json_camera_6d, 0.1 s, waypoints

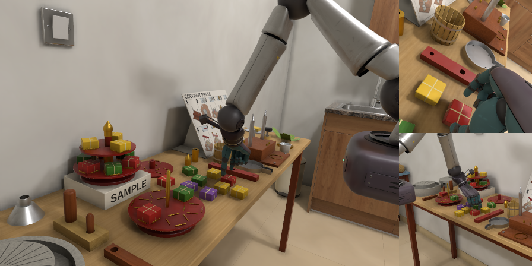R 98 126 935, -19 93 31, 53 -17 83, 30, tips 15 16 124, 15 78 125, 6 43 74, -10 40 66, -21 39 60. Base. Camera 395, 7 -97 -25
{"arm": {"position": [0.098, 0.126, 0.935], "rotation": [-0.830, -0.319, 0.458, 0.527, -0.174, 0.832], "gripper": 0.030, "thumb": [0.015, 0.016, 0.124], "index": [0.015, 0.078, 0.125], "middle": [0.006, 0.043, 0.074], "ring": [-0.010, 0.040, 0.066], "little": [-0.021, 0.039, 0.060]}, "base": [0.000, 0.000, 0.000]}

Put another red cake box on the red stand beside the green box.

{"arm": {"position": [0.096, 0.134, 0.938], "rotation": [-0.830, -0.319, 0.458, 0.526, -0.173, 0.832], "gripper": 0.030, "thumb": [0.015, 0.016, 0.124], "index": [0.015, 0.078, 0.126], "middle": [0.005, 0.043, 0.074], "ring": [-0.010, 0.041, 0.065], "little": [-0.021, 0.039, 0.060]}, "base": [0.000, 0.000, 0.000]}
